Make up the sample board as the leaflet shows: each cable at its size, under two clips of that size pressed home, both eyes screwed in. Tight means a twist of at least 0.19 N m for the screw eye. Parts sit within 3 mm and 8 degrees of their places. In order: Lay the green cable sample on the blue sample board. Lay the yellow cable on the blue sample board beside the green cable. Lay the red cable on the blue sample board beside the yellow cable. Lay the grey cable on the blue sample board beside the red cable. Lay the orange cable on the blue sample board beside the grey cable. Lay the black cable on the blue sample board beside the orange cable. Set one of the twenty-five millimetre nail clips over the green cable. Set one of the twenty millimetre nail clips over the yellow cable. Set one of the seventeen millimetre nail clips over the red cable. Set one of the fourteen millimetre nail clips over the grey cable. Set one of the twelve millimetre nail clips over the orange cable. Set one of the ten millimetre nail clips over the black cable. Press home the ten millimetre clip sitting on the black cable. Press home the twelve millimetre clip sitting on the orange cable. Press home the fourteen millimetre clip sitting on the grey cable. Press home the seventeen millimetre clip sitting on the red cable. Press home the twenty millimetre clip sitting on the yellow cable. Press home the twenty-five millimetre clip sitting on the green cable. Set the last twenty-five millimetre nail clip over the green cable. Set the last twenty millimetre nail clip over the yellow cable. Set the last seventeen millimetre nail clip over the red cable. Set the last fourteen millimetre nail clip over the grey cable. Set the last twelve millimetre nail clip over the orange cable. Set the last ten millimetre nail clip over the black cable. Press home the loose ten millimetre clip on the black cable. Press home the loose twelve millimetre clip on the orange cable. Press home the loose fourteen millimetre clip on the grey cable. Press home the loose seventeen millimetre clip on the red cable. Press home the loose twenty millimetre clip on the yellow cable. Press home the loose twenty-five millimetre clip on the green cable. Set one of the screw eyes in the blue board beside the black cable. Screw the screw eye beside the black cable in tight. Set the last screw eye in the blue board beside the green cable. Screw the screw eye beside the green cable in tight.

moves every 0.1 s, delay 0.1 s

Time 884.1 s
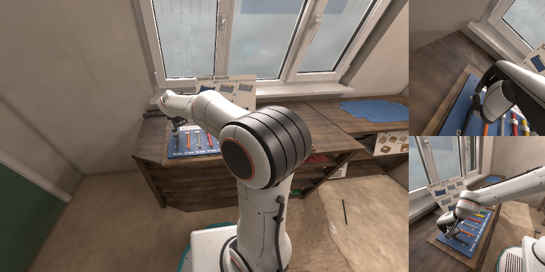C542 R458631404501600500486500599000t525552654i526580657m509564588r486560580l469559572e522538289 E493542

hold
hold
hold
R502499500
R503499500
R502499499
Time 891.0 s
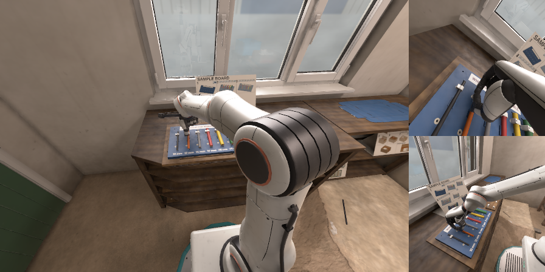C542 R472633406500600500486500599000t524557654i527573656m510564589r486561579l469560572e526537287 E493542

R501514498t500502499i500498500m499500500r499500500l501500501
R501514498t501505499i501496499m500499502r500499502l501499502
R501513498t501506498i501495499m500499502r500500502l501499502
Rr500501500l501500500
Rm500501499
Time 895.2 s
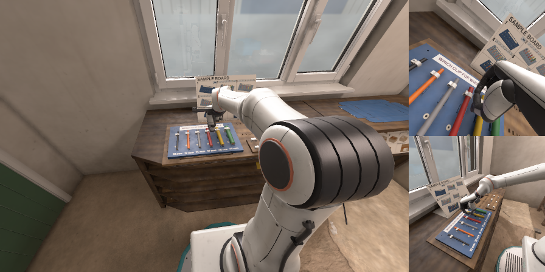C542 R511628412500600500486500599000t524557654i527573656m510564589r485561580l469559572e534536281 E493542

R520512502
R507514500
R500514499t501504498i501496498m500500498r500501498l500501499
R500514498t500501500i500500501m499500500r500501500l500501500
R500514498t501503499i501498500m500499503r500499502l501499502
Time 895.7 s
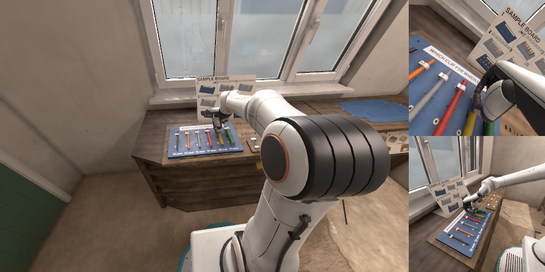C542 R516632413500600501486499599000t524556653i527572654m509564588r486562579l468560572e534536283 E493542

Rt501506498i501496499
Rt501507499m500500501r500499501l501499501
Rr500501499l500501499
R499510498m500501498r500501498
R499501498
R501490498
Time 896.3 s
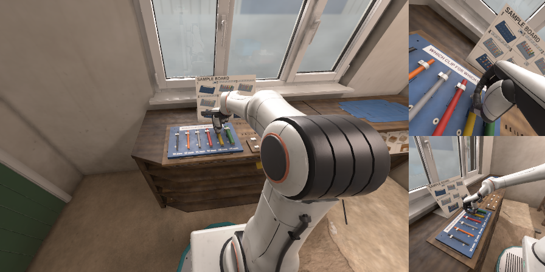C542 R516632413500600501486499599000t524557654i528573655m509564590r486561580l468559573e534536283 E493542

R511483500
R524480503i500494497
R532491504
R533503504t501506497
R522512502
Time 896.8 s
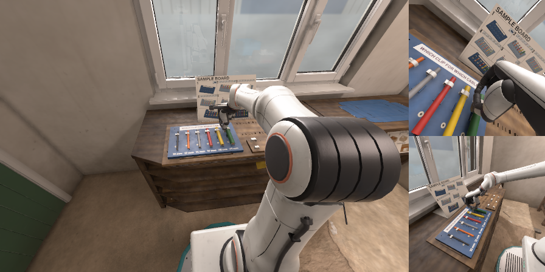C542 R529627414500600500486500599000t524557654i527573656m509564589r486561580l468559572e536536283 E493542

R507514500500500500500
R500514499t501504498i501496498m500500498r499501498l500501499
R500513499t500500499i500499500m500499500r500500499l501500500
R500513498t501503499i501498500m500499503r500499502l501499502
Rt501506498i501496499m500499503
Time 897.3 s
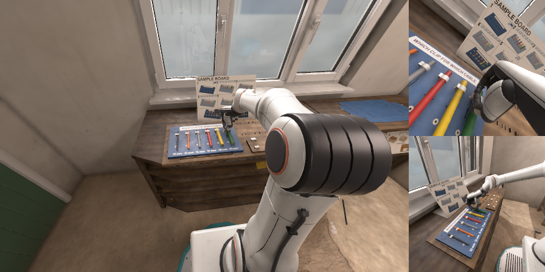C542 R531631415500600501486499599000t524556653i527572654m510563589r486561579l469559572e536536284 E493542

Rt501507499i501495499m500500501r500500501l501500501
Rm500501499r500501499
R500510498l500500499
R500501498t500502500i499500501m500499503r500499502l501499502
R502491497t500495501i498509502m499498510r500497505l501497507
R512485495t500489502i498514501m499500511r500497511l501497510
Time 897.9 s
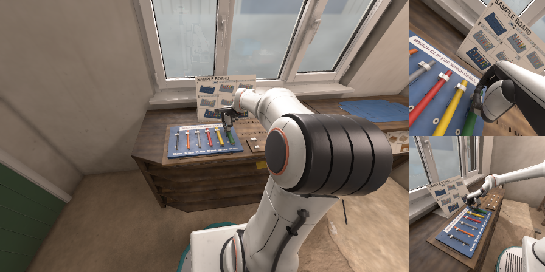C542 R531630415500600500486500599000t524556654i527575656m509562594r486560583l469558576e536536283 E493542

R525482493t500489502i498513501m499499510r500498506
R538489490t500493500m500500507l501499505
R546496487m500499504r500500503
R549500486
R549500486
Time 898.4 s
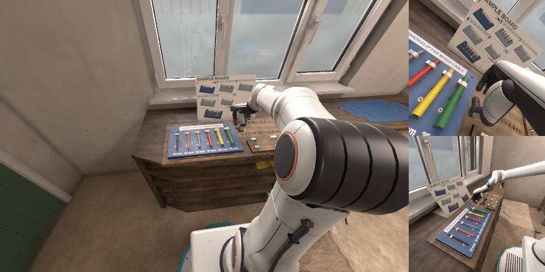C542 R552625409500600501486499599008t524545654i525588657m509562605r486558592l470555584e539535279 E493542

R549500486r500500502
R549499487
R550499487
R549500487
R549500487
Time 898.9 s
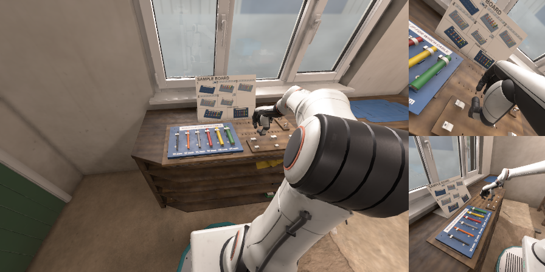C542 R579625403500600501486499599008t524545654i525588657m509562605r486557594l470555584e543536281 E493542

R546501487
R534504490
R520507494
R509504498
R502501499
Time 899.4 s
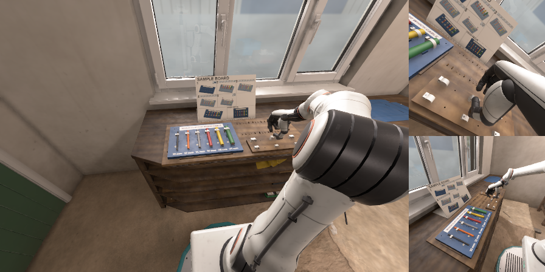C542 R596627399500600500486500599008t524545654i525588657m509562605r486557594l470555584e548537285 E493542

hold
hold
hold
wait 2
R498500499
hold
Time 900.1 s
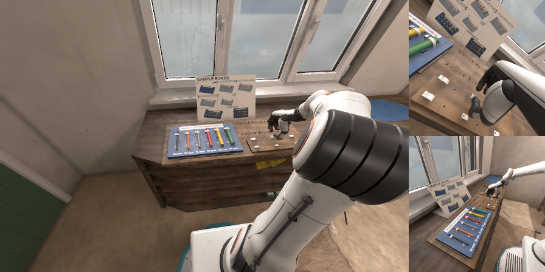C542 R595627398500600500486500599008t524545654i525588657m509562605r486557594l470555584e547537284 E493542

hold
R500499500
hold
R500503499
R500509499
R500513500
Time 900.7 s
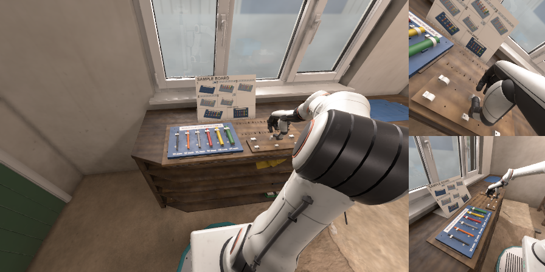C542 R595629398500600500486500599008t524545654i525588657m509562605r486557594l470555584e548537285 E493542

R501514500
R500511499
hold
R500500499500500500500
hold
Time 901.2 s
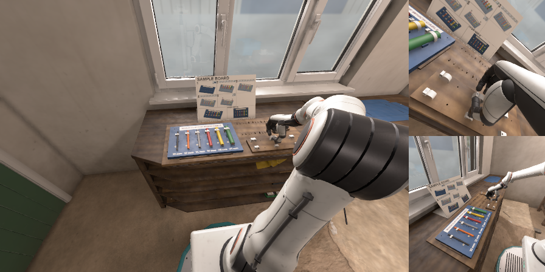C542 R595634398500600500486500599008t524545654i525588657m509562605r486557594l470555584e548538286 E493542

hold
Rt500505501i501495500
hold
Ri501494499
Rt500503500i500494500
Rt500499499i500498499
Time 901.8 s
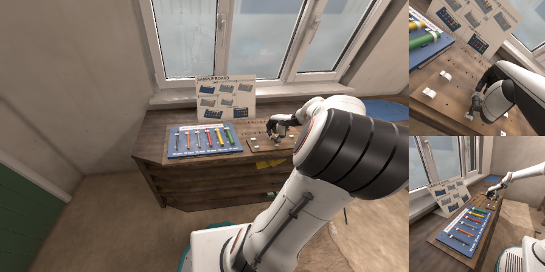C542 R595634398500600500486500599002t524549655i526583657m509562605r486557594l470555584e549538286 E493542

Rt500502498i500497498m500500498r500500498l500501498
Rt501505496i501495496m500499495r500500496l501500496
Rt501506497l501501496
Rt501507498i501494498m500500495r500500496l501501496
Rm500500495r500500496l501501496
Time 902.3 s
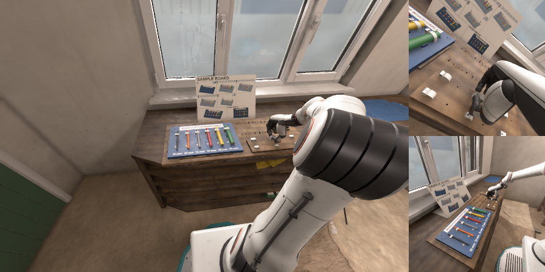C542 R595634398500600500486500599000t525550654i526582656m509561601r486557590l470556581e549538286 E493542

Rr500500496
Rm500500496r499501496l500501497
Rm500500496r499501496l500501497
R500495500
R500488500m500501496r500501496l500501497
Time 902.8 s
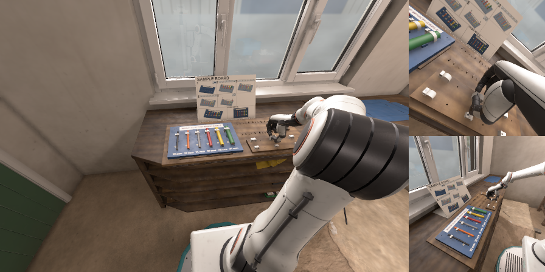C542 R595634398500600500486500599000t525550654i526581657m509561594r486558584l470558575e548538286 E493542

R497478499
R494468499
R483469498m500502498r500502498l500501499
R465481496
R451493496
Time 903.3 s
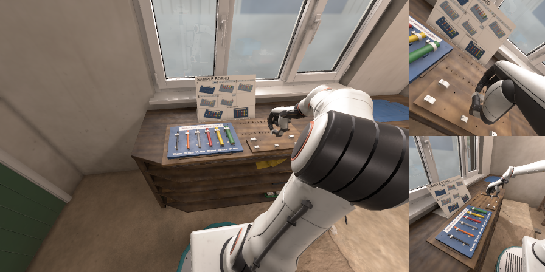C542 R590621398500600500486500599001t525550654i526581657m509563590r486560580l469559573e543536280 E493542

R447498496
R447499495
R448499495
R448499495
R448499495
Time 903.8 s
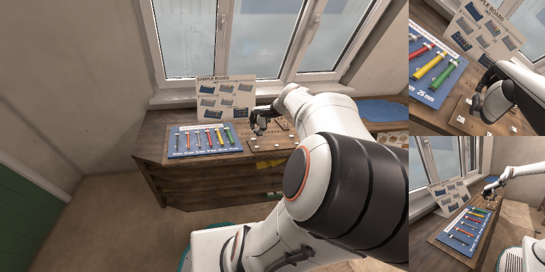C542 R561620395501600500486500599001t525550654i526581657m509564589r486560579l469559572e535535267 E493542

R447499495
R449500496
R458503496
R474510497
R488510499
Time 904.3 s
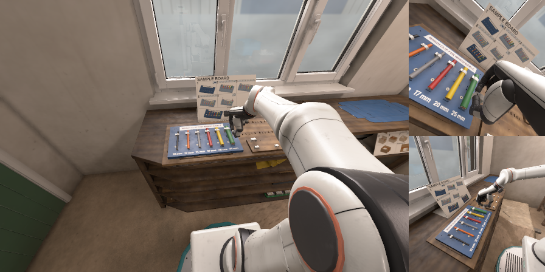C542 R535621393501600500486500599001t525550654i526581657m509564589r486560579l469559572e535535260 E493542

R496506499
hold
hold
hold
hold
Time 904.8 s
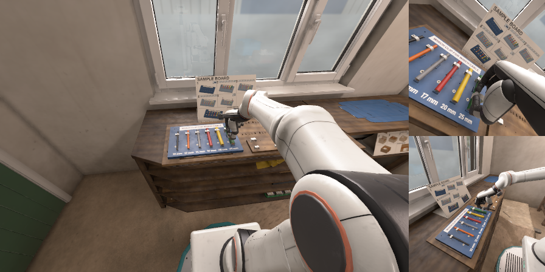C542 R533623393500600500486500599001t525550654i526581657m509564589r486560579l469559572e535535261 E493542

R501499500
hold
R501500500
hold
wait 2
R501505499
